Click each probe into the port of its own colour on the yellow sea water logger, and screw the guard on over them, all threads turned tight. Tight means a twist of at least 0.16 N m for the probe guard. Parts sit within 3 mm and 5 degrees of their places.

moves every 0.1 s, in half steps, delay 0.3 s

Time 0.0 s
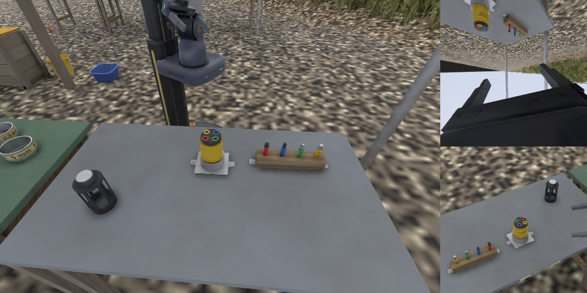C543 R481553453564542436561523576110e473480553

hold
B502496500
B509486500
B517473500
B524461500
B528455500
B529453500
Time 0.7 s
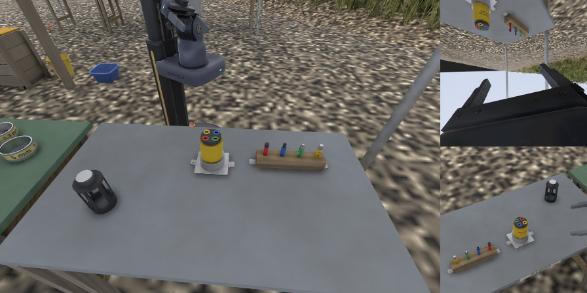C543 R480552449564542436561523576110e473480550

B526457500
B522464500
B515477500
B507489500
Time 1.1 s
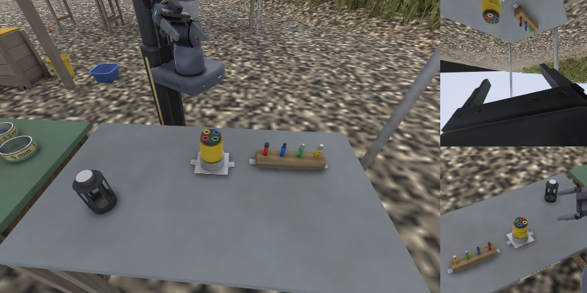C543 R479552426564542436561523576110e472480529

hold
hold
hold
hold
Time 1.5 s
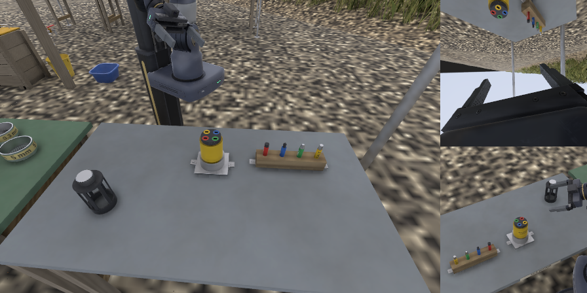C543 R478553415564542436561523576110e471480515

R520516494506490501460
R541534491509480504460
R557548485507470515460
R565554483501464528500
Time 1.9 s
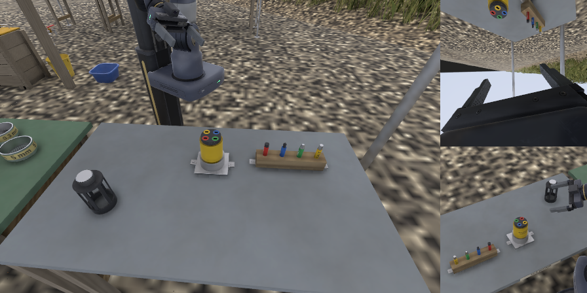C543 R478553416565542436560523576110e471480516

R559548484493464538500
R552542489485466540460
R546538490479466542460
R545536488478466540460
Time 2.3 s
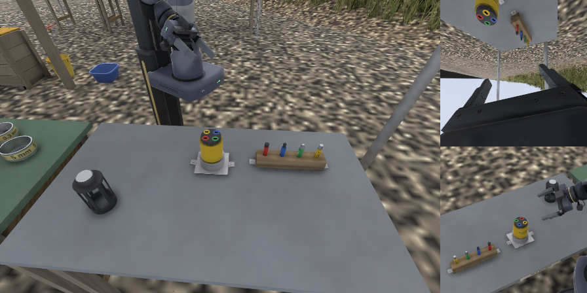C543 R491563413570554454537527589101e463478505

R545536488477466538460
R545536488475466539460
R543536489474466538467
R545536488473464536500
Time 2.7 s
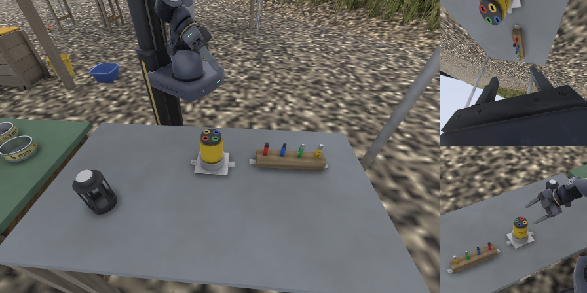C543 R501572410562569462502547588065e460477498

R545536488474464533500
R545538488474464533500
R545536488471464533500
R546536487470464531500
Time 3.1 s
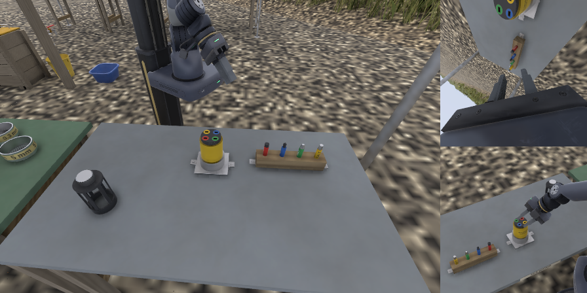C543 R511580408551577462465559573029e462477490

R547538489470464531500
R546538487469464529500
R549538488468462527500
R546538487468462527500
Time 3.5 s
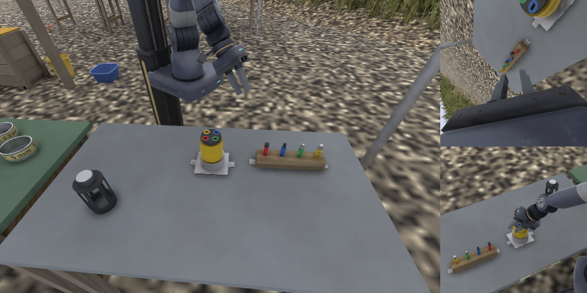C543 R521588405543580458434559545028e468479481

R549538488468462527500
R549538488467462526500
R551538487466462524500
R553538486466462521500
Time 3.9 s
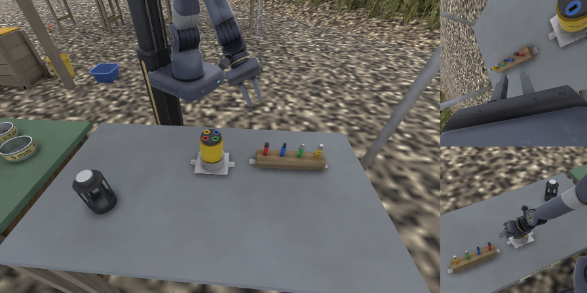C543 R531597403539578451414549510028e477482472

R554540485465462520500
R555542482462462519500
R555544479461462517500
R558548475462462515500
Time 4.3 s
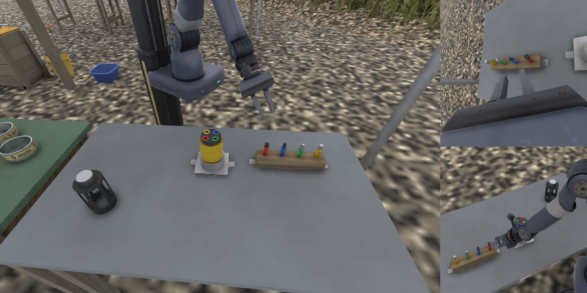C543 R542606399541571443409531473028e489488463

R560552472467468511500
R560550467473476505500
R548542467482486502500
R530528472492494498500
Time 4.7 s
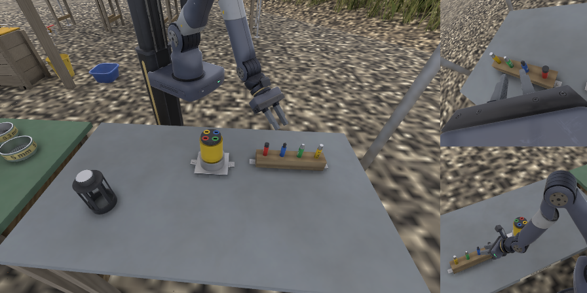C543 R555616394550560437418508443028e503500453

R514512484
hold
R498498501
hold
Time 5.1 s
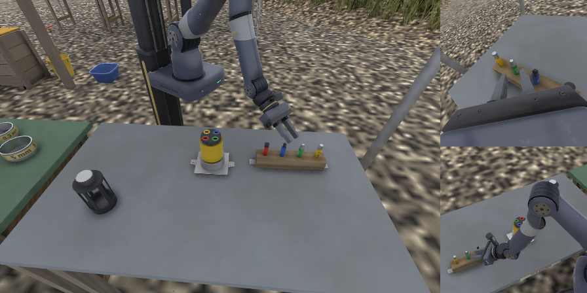C543 R565624388555553436424500435028e512512445

hold
hold
hold
R497496502
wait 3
R507508489
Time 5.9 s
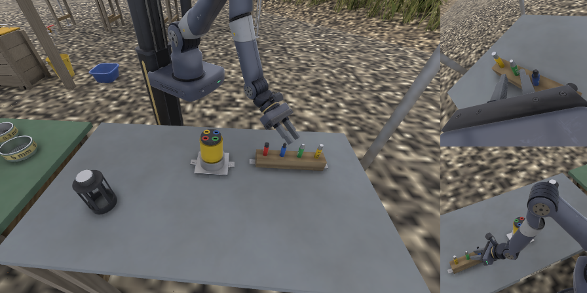C543 R564624388555553436424500435028e512513444

R516516476
R520520468
R523522469
R521520473
R516516480
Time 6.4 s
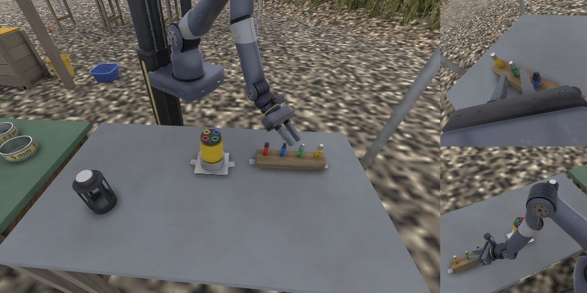C543 R566626386555553436424500435028e513515443

R508508490
hold
hold
R498498501500500500472
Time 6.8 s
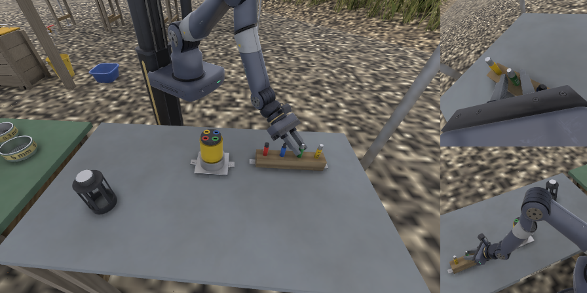C543 R571630380555553436424500435028e515521440

hold
hold
hold
hold
hold
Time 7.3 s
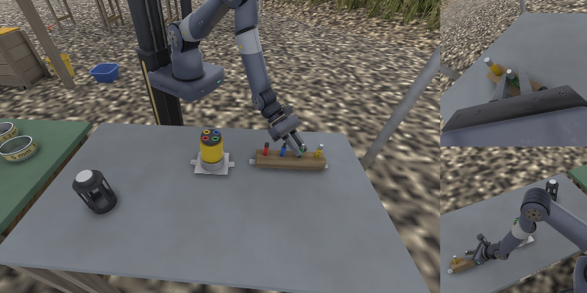C543 R571631379555553436424500435018e515521439

R498494501
R498476501
R497452502500504500500
R496424500500516500500
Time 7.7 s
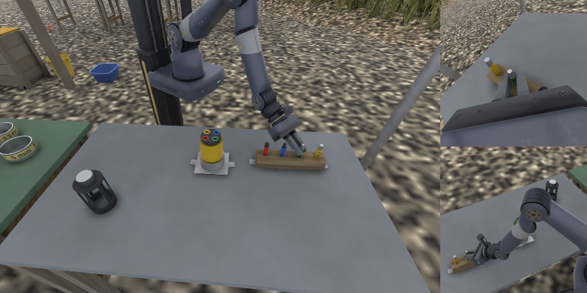C543 R571631379555553436424500435015e515521439

R494410499498526501500
R483414499500534500500
R469424500500542500500
R449438501500548500500
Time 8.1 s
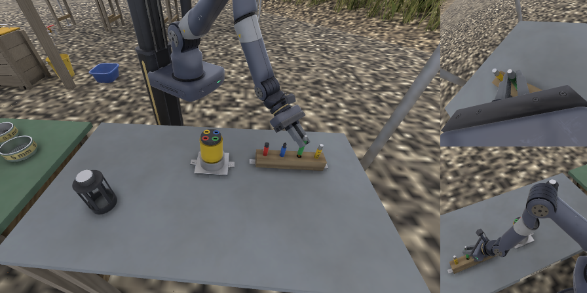C543 R571619379550553432419500441015e513514444

R427452501500552500500
R411464502500554500500
R405474503500556500500
R405478503500556500500
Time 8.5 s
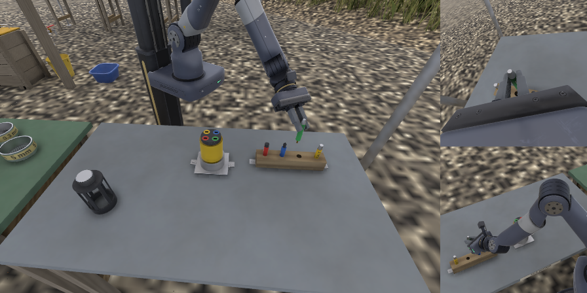C543 R563604379527553420405500468015e510503455

R404480501500554500500
R402480502500554500500
R402478502500556500500
R404478501498556501500
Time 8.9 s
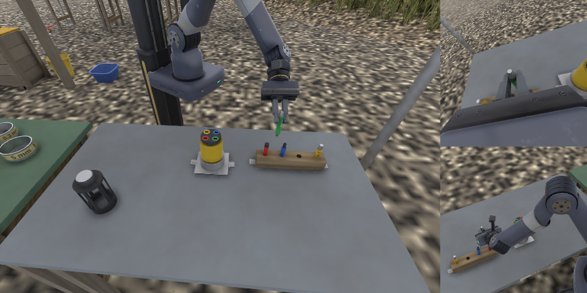C543 R543598380493553416400500508015e507499459

R405480503498554501500
R402482502500554500500
R400482499500552500500
R405492491498542501500
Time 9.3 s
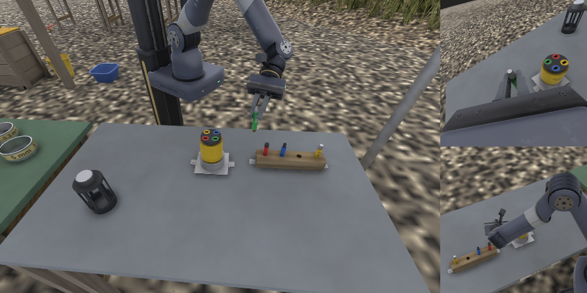C543 R523594380461553425411500546015e505497459

R414504483498528501500
R432512479500514500500
R454516479
R474512485
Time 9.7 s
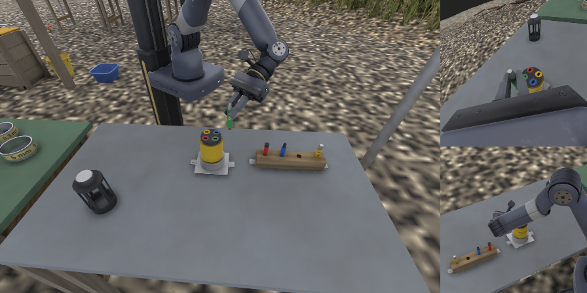C543 R503591379438553442432500573015e501497455

hold
hold
hold
hold
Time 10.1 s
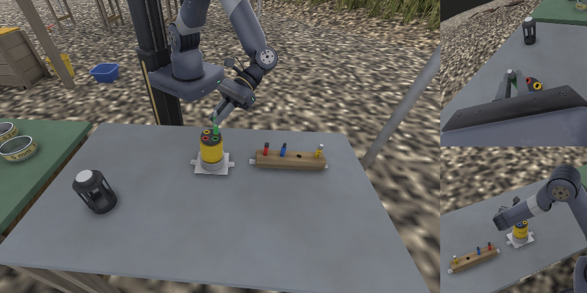C543 R495594376436553445434500575015e497498450

R495504503
R493510504
R494512502
R496510500500502500500
R498510501
R498510501
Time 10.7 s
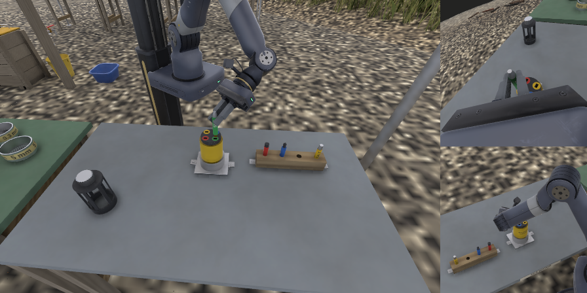C543 R494595376436553444434500575015e497499450

R500506500
hold
hold
R500510500
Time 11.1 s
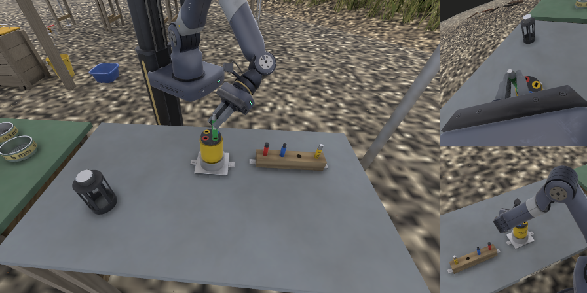C543 R494598376436553445435500576015e498500448

R500518500
R496524498
R493524497
R492524495
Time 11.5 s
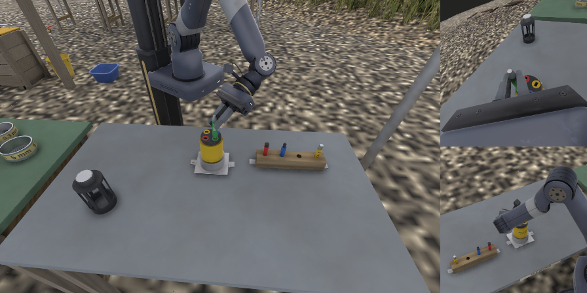C543 R494599376435553445435499576015e499500448

hold
hold
R497508499
R500500500
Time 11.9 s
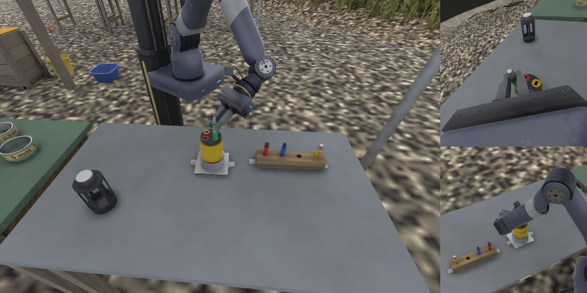C543 R494600376435553445435500576015e500502447

R500498500
hold
hold
R498498501499500498510
hold
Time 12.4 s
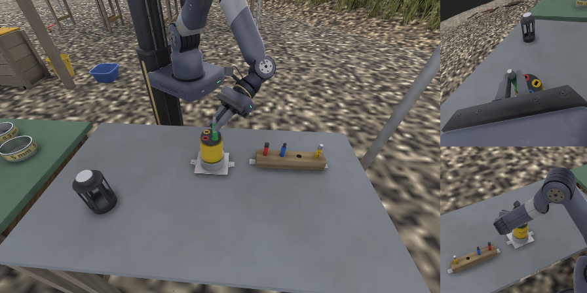C543 R494600376435553445435499576015e500502447

hold
hold
R507492507
R522480519
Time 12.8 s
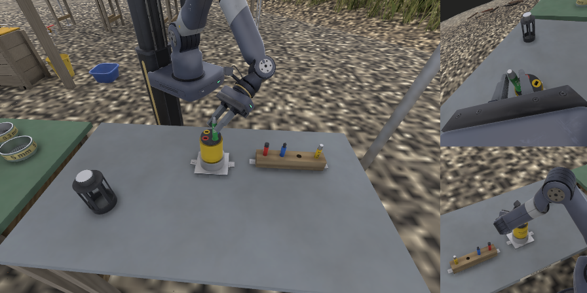C543 R494600376436553445435500576025e499501447

R539472532500496500500
R554468541498492501500
R565486539496486505500
R572518528490478511500
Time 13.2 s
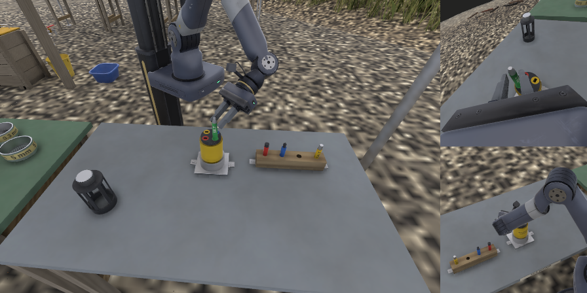C543 R497598379436553445435500576025e500500449

R573548515487472513500
R577564510488468510500
R579570509495466503500
R580572511508466495500
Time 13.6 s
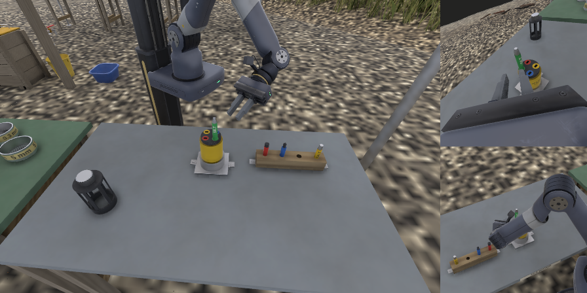C543 R512598386441547434425500567025e506500455

R580572511515468490500
R577570510515470490500
R566560508510476494500
R548542505505486497500
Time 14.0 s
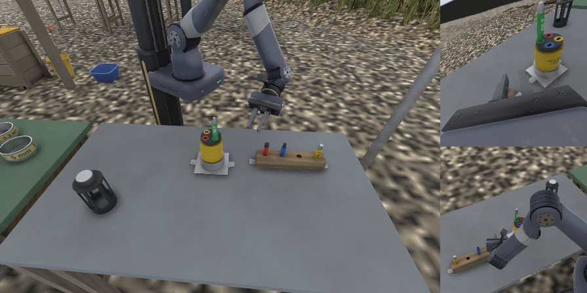C543 R529613388459547422411499546025e519511455

R527524505
R509508504
hold
R497498499
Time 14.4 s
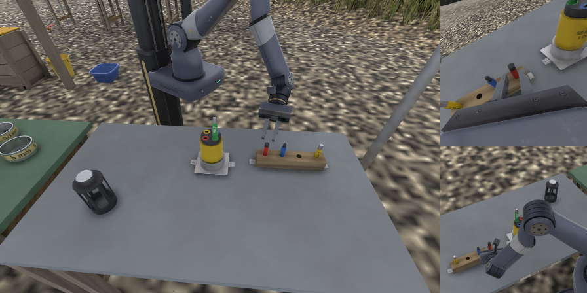C543 R542625389472553420406500533025e525518456

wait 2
R488510484500500500503
R478520469
R478524462
R484520467
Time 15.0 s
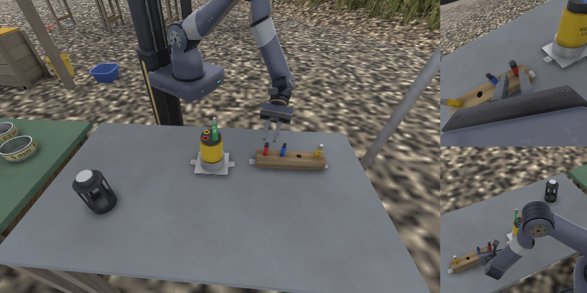C543 R543625390472553420406500533025e526519456

R490512480
hold
hold
hold
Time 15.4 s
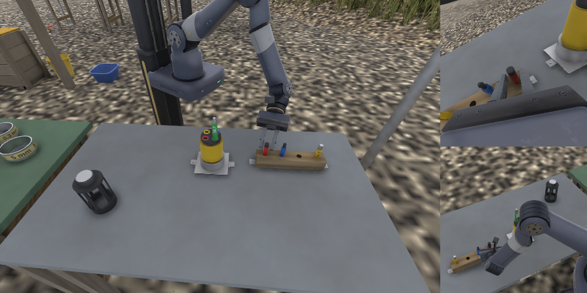C543 R539630383472553420406500533028e525523450

R497498499500500500472
hold
hold
hold
hold
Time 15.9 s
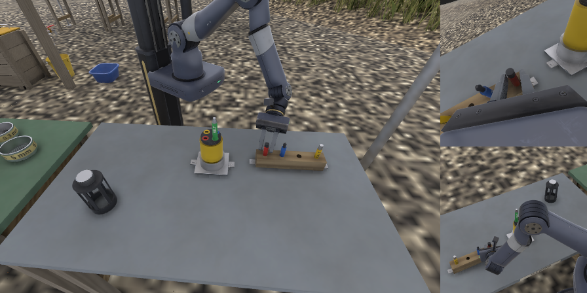C543 R539630382472553420406500533027e525523449

hold
R498484501
R498460501500498500500
R498432501500486500500
R496412500500468500500
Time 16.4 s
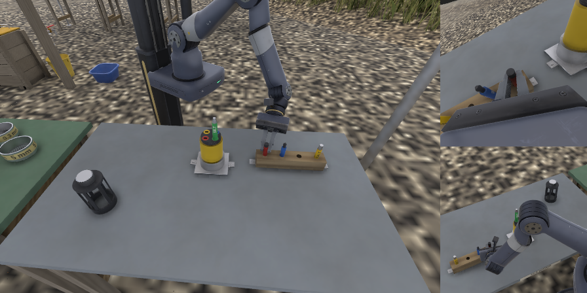C543 R539630381472553420406500533015e525523449

R488406500500454500500
R474414504500448500500
R461430506500448500500
R449448509500450500500
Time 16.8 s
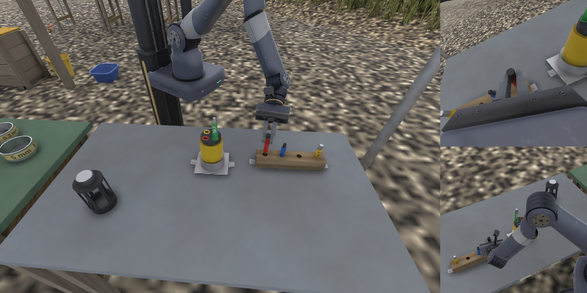C543 R539618381481553417402500522015e518511453

R445464511498454501500
R447474510498458501500
R450480508500462500500
R451484509500464500500
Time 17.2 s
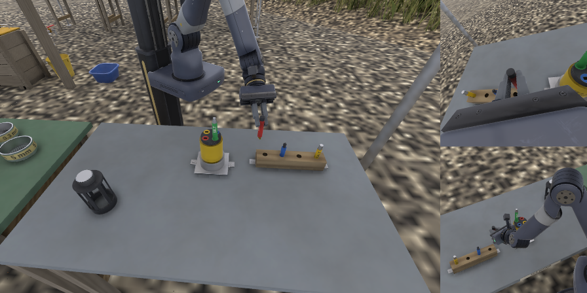C543 R531602383514553416401500484015e498495457

R454484510498464501500
R453484508498464501500
R451484509500464500500
R453484511500462500500
